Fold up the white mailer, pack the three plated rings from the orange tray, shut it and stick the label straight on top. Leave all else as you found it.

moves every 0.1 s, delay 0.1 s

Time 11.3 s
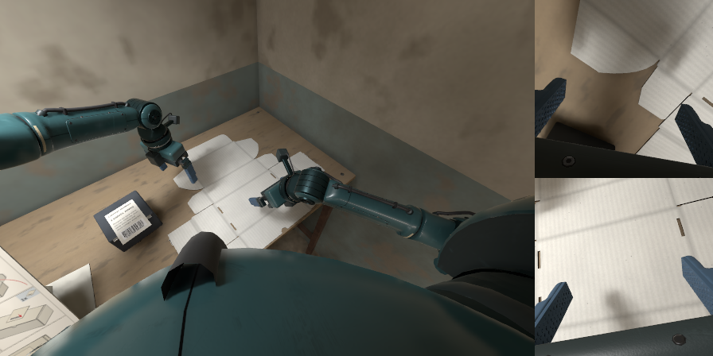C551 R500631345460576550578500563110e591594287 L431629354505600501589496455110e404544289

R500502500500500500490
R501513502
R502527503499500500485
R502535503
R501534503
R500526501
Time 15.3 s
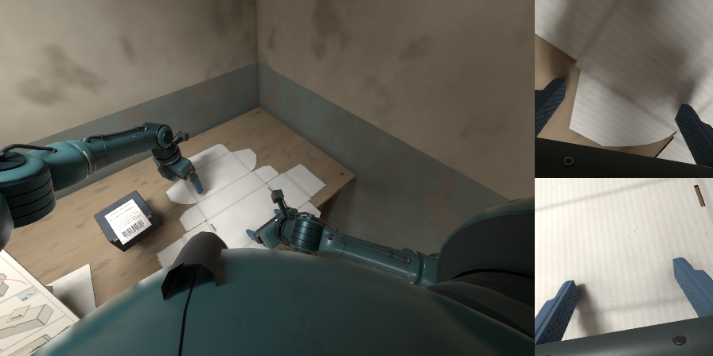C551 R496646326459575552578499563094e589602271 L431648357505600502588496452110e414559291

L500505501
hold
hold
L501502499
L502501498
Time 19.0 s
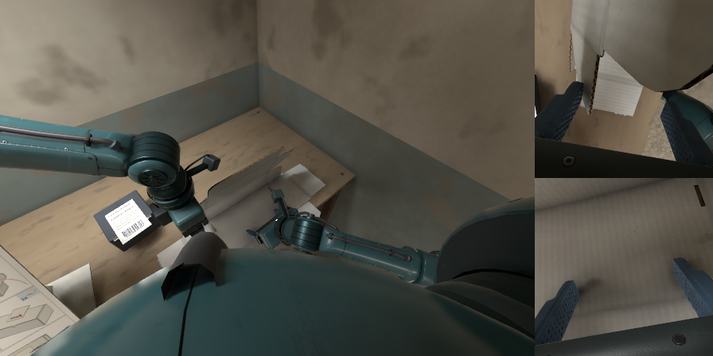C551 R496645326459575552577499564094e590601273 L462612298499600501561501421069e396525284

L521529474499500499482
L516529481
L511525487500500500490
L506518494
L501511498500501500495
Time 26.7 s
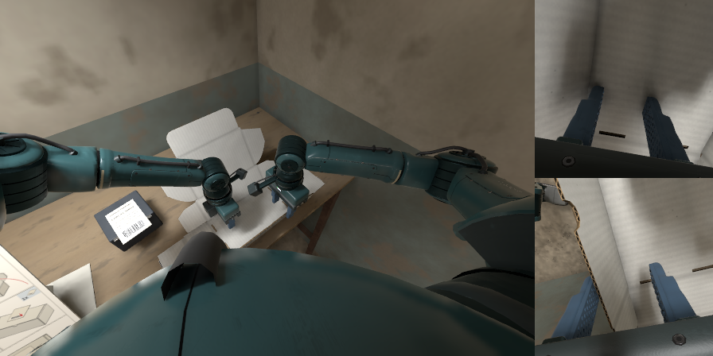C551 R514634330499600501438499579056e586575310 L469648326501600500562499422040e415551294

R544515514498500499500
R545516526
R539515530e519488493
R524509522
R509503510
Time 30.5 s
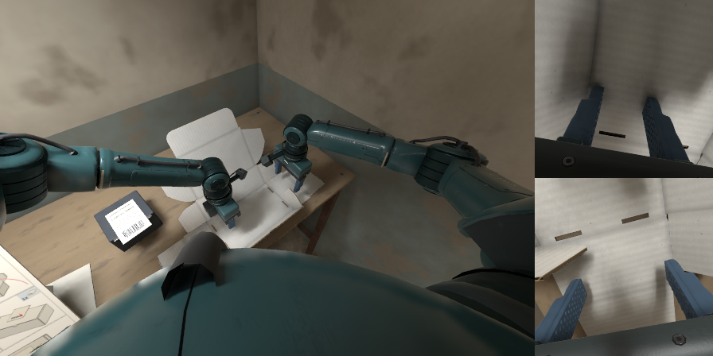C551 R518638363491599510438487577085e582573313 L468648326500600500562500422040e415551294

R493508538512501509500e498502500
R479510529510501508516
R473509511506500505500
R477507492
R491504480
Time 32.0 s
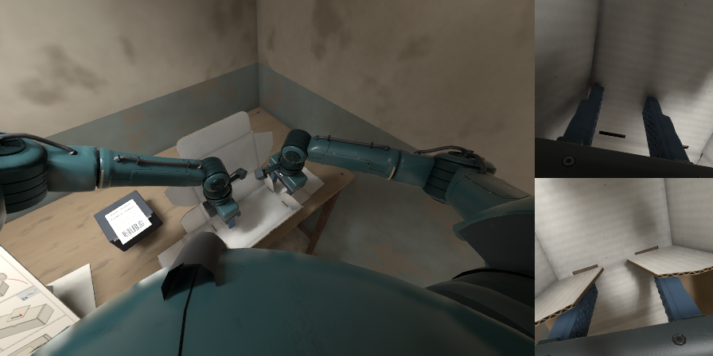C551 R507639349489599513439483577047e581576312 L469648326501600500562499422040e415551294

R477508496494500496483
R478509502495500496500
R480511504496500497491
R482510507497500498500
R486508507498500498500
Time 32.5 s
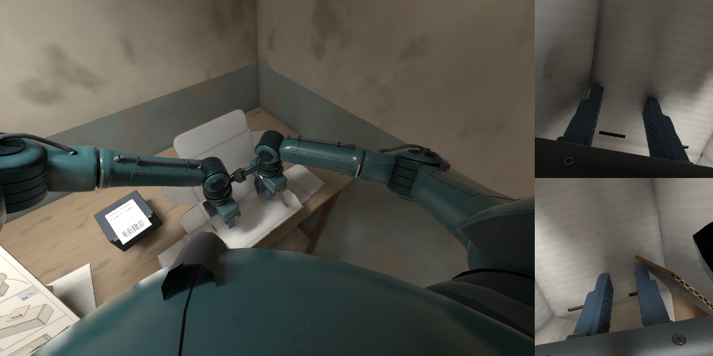C551 R497643349495600505438494578024e566579315 L469648326501600500562499422040e415551294

R497504501498500497500
R508500494497500497500
R509499494
hold
hold
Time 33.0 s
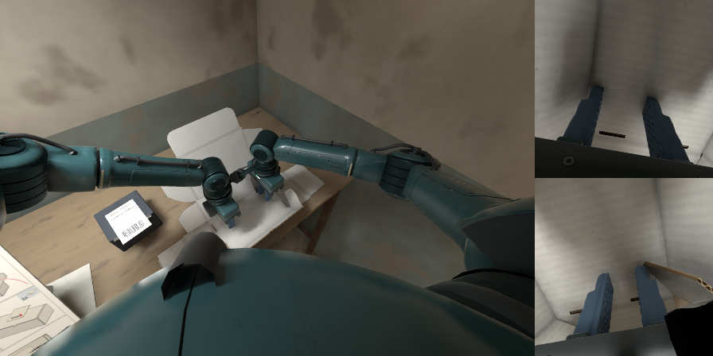C551 R498644348499600502438498578024e565578316 L469648326501600500562499422040e415551294

hold
hold
hold
R500501502
hold
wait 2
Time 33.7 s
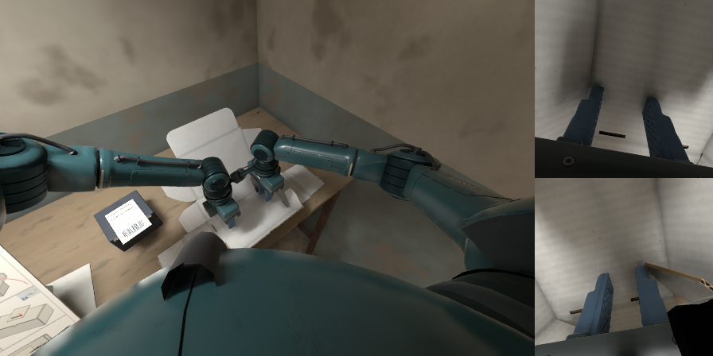C551 R498644348499600501438498578024e565578316 L469648326501600500562499422040e415551294

R509497492499500500500
R517490483498500499517
R517472486
R511454496499502499537e516480507
R511449508499510499500
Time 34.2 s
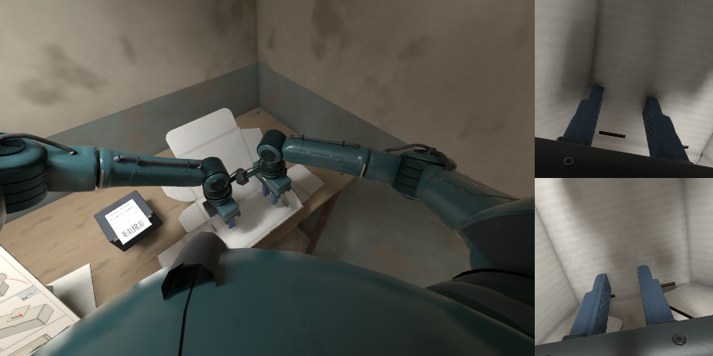C551 R503635343499600500438499578037e573574316 L469648326501600500562499422040e415551294

R514455517499519500533
R518469523499527500500
R519482524499531500525
R519491522499534499500
R518496519499534500513
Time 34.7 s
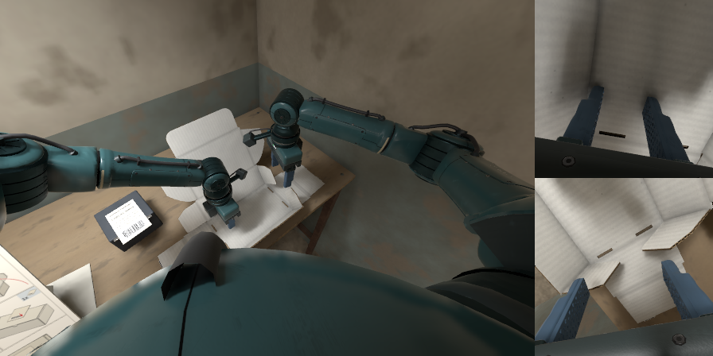C551 R511618352499600500475500597082e578569317 L469648326501600500562499422040e415551294

R516500516498533500500
R514502514498533500507
R513504513498533500500
R513505513499533500507
R514506512499533500500
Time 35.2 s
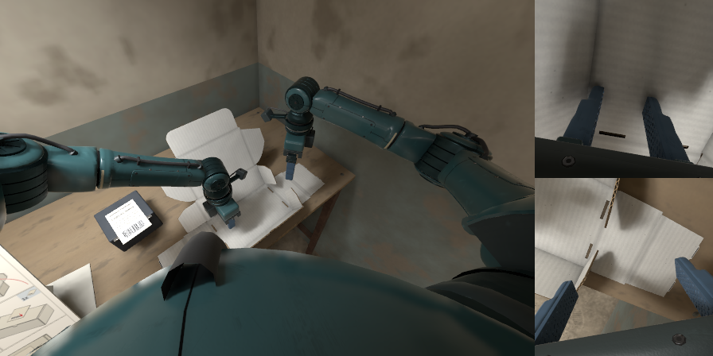C551 R519618359498600498534503594102e580570316 L469648326501600500562499422040e415551294

R514507513499533500505
R517517515498530500500
R519530517498526501500e503506496
R517544515499515501500
R513553512500505500500
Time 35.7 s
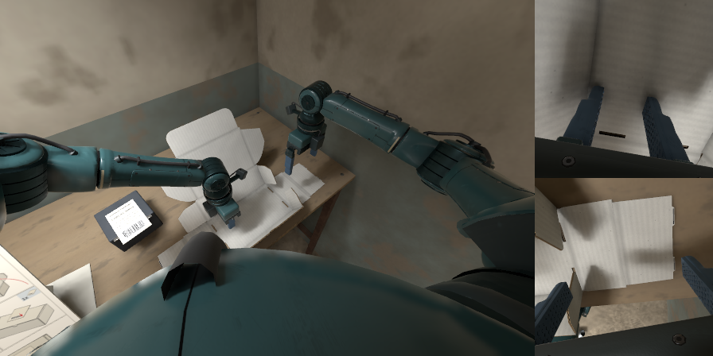C551 R528627366496600496577505563110e581573313 L469648326501600500562499422040e415551294

R506551506
R502542503
R500527501501500500500
R499516500
R499507501
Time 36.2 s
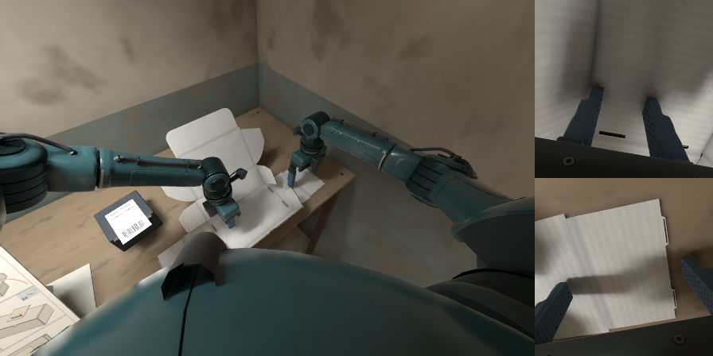C551 R531647368496600497578505562110e578579311 L469648326501600500562499422040e415551294

hold
hold
R497503498
R495502496
R491501492
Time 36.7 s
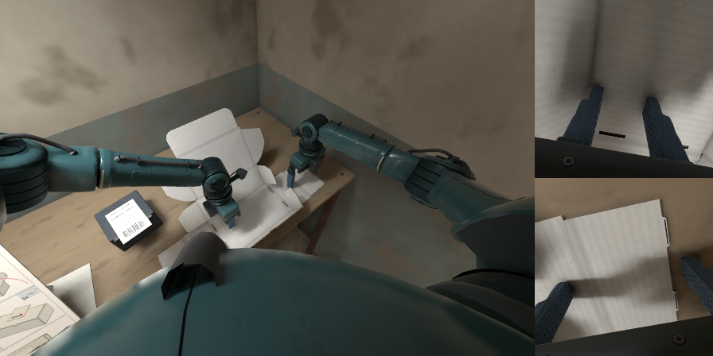C551 R530647368498600498579503562110e578579311 L469648326501600500562499421040e415551294

R489501490
R492498493
R494494496
R493489496
R492486495
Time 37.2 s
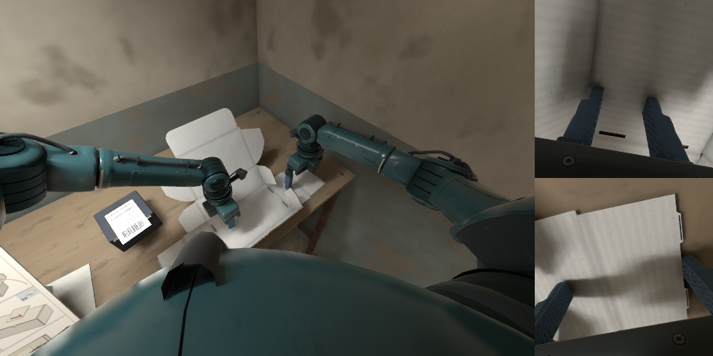C551 R528645366498600498578503562110e578579311 L468648326500600500562499421040e415551294

R490484494
R489484492498499501500
R487485491
R484485489
R482486487
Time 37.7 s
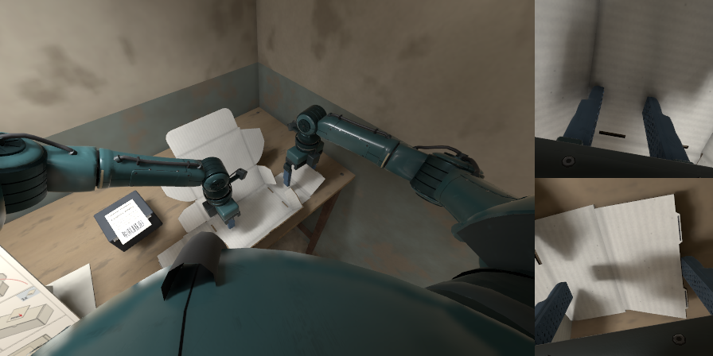C551 R526636364499600499578502562110e579577312 L469648326500600500562499421040e415551294

R480489485499499502500
R478493484499499501500
R477496483499499501500
R476501482499499501500e492502502
R475505482499499500500
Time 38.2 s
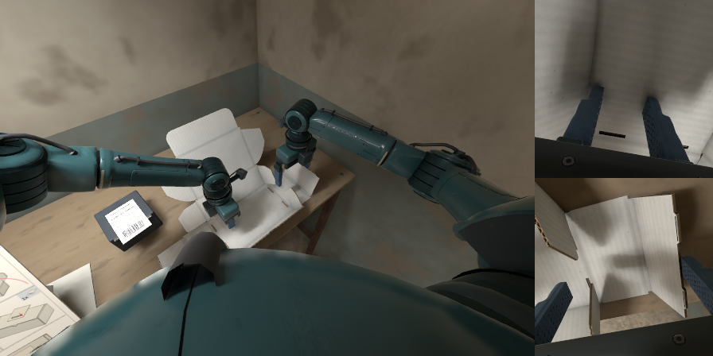C551 R518629357501600501579499562110e577577313 L469648326501600500562500421040e415551294

R475510482500499500500
R477515483500499500500
R479519485500498500500
R482523487500498500500
R488528492499499502500
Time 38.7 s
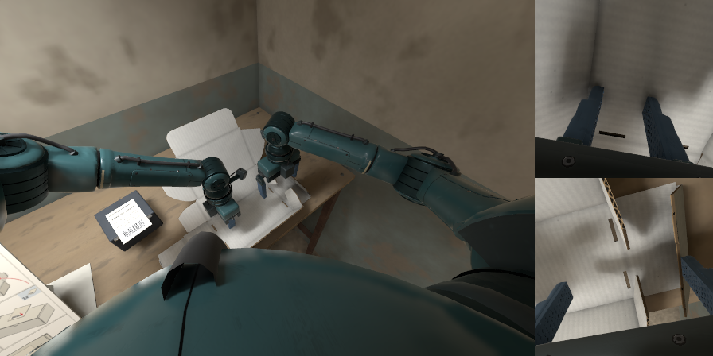C551 R507633348505600504578494562109e570581313 L469648326501600500562500421040e415551294

R494526496497500504500
R506509506496500505500
R518493516495499507500
R525493522495500507500
R526502522496500505500
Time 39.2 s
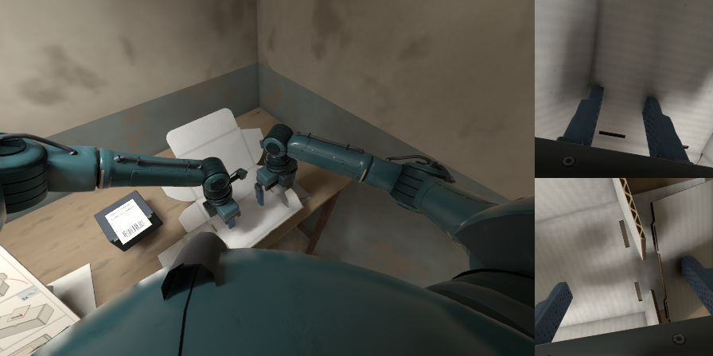C551 R509638350497600498578503563110e575581311 L469648326501600500562499421040e415551294

R519515517
R511522510
R503520504
R499513500
R495506497
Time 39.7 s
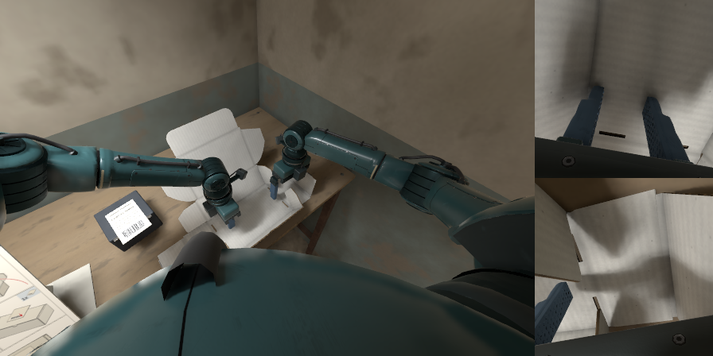C551 R516645356494600495578507562110e575582310 L469648326501600500562499421040e415551294

R492502495
R493496495
R494489496
R493483495497500502500
R491479494496500504500
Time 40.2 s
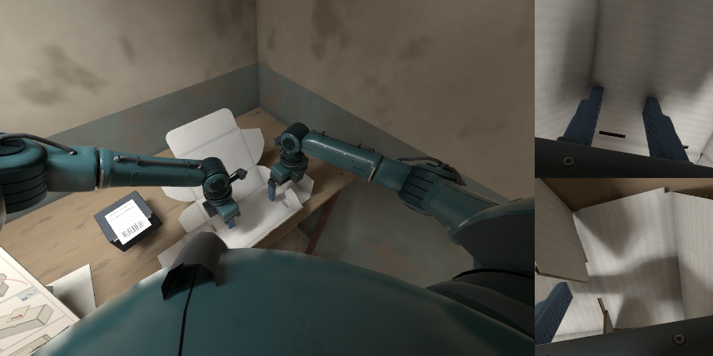C551 R514643354495600497578506562110e575582310 L469648326500600500562499421040e415551294

R489476493494499507500
R487475491493499509500
R485474489492500510500
R482475487491500510500
R480479485491499510500e500498502
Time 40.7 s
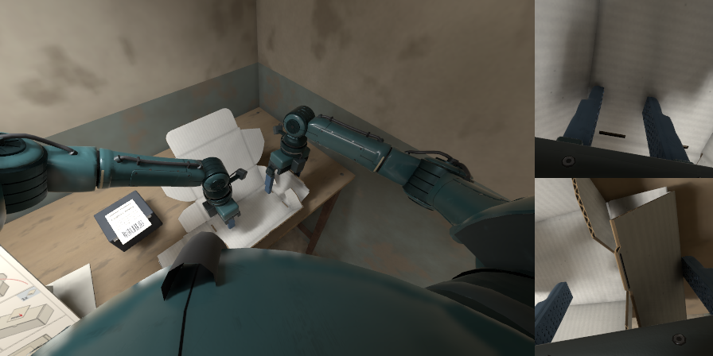C551 R510630351484598487577521561110e577580311 L469648326501600500562499421040e415551294

R479482484491499511500
R479487484491500511500
R480492486492500510500
R486497491494500507500
R493501496
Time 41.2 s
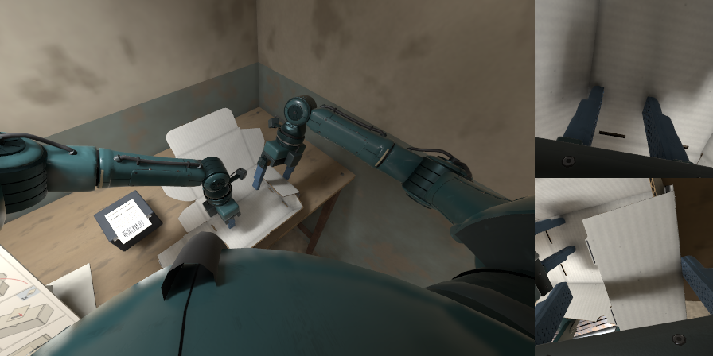C551 R501621344469592475572540557110e576580311 L469648326501600500562500421040e415551294

hold
hold
R512505511501499499500
R525504522504499496500
R531491527510500489500
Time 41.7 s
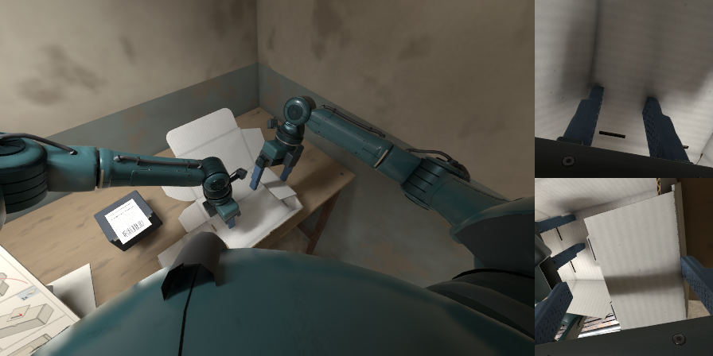C551 R504622346470592475572539557110e578579312 L469648326501600500562499421040e415551294

R526476523515498483492 L499508498
R512470510515490484500 L499488496
R499475498512481488488 L499466490501500501509e488474499
R492486490508473494500 L500452479e482464497
R492498488505469497490 L500455465500500500513e482464495
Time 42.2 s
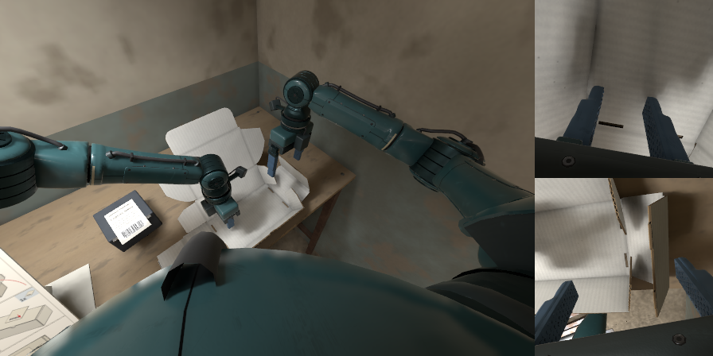C551 R511611351494600494565508576093e577570316 L469639322500600501562501421046e411543293

R492506488503467498500 L500465455
R491506490503467499488 L499473449500500500504
R491508490503467499500 L499486444
R492510490502467499484 L498499444
R493513491502467500500e498498500 L498520455499500501500
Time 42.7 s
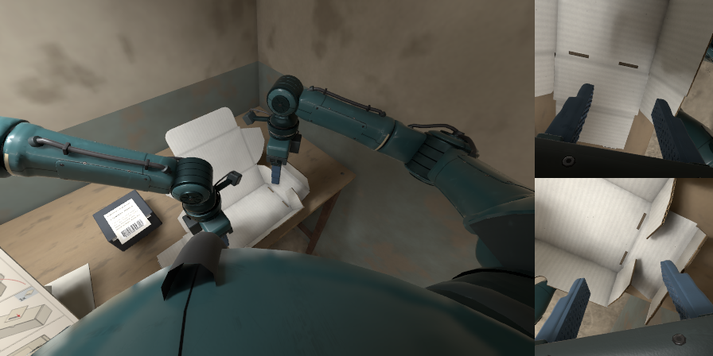C551 R506612345499600498512502599067e575570318 L469624298501600501562501421059e402533289

R493517492501468500479e499498500 L498537469
R494521493501468500500 L499542484
R494526494501468500479 L498535495
R495535495500470501500 L499520500
R496544495500473501500
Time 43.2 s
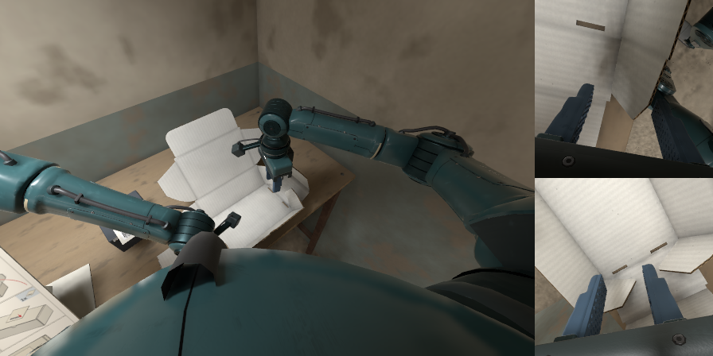C551 R503624341500600500455500589029e573572317 L468641286500600500562500421059e405546289

R498550497500483500500 L500501501
R499549499500493500500
R500538499
R500524500
R500514500
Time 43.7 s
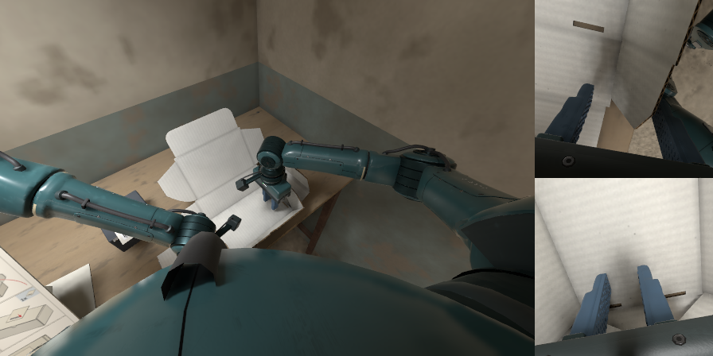C551 R502646340500600499437501578028e571579313 L468641286500600500562500421059e405546289

R500511500
R500511500500500500500
hold
hold
hold
L496500508500499500491
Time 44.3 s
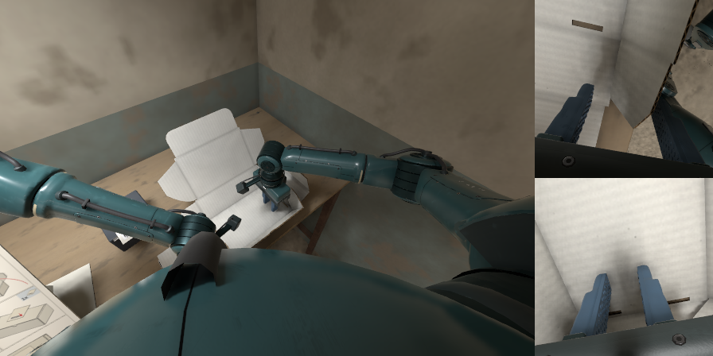C551 R502647341500600500438500578028e570579314 L468641287500600501562501421059e404546290

L491500516500498500486
L489498522
L489497526e494489498
L492495531e500488501
R500511499 L497493533
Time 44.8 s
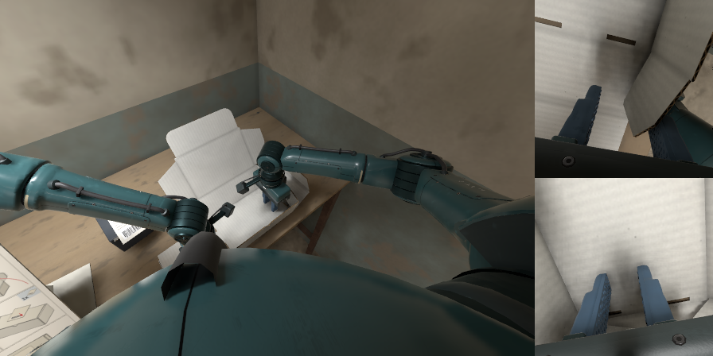C551 R502647341500600500438500578028e570579314 L463641297500600501563501422045e402542289

L504492533
L509494530
L513499526
L517504523
L518508518
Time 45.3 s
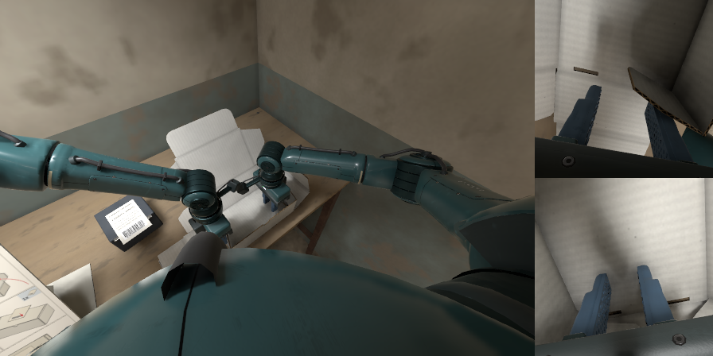C551 R502647341500600500438500578028e570579314 L468639312499600501563501422045e408543292

L518511512
L516512506
L515512503e515508505
L514511501500500499500e513506504
L510509499
